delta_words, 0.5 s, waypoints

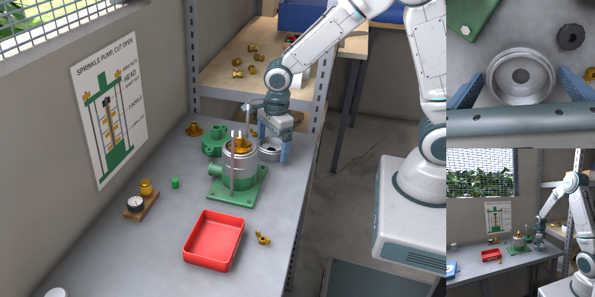R 145 606 895, 0 100 0, -46 0 89, 108. Base. Camera 629, 0 56 83, 100 -1 0

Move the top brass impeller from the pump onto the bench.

R up 25 tipaway 0 B500500499
